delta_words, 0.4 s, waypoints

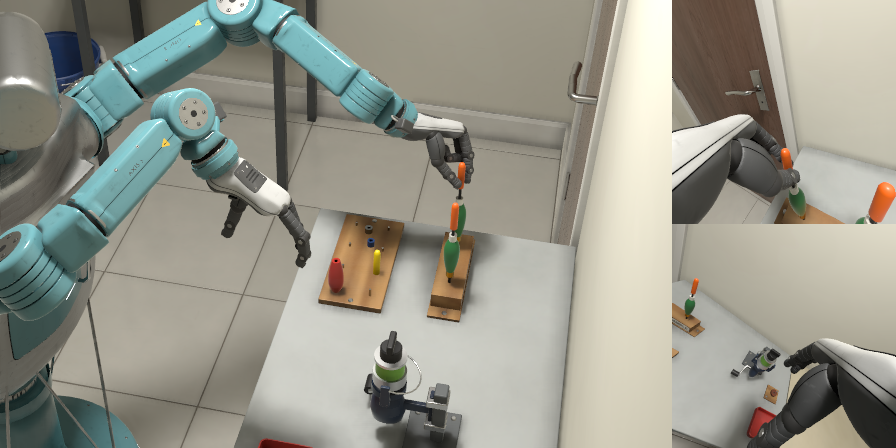R -90 1048 1154, 0 100 0, 91 0 -40, 96, tips 15 -12 123, 21 106 124, 4 106 125. L 219 1189 1470, 36 85 -38, -80 7 -59, 0, tips 17 -38 124, 17 -57 125, 7 -45 62. Camera 1374, 1 66 75, 100 -1 0

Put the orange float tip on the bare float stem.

R right 1 L down 7 away 1 tipaway 0t499485494i502515494m500500500
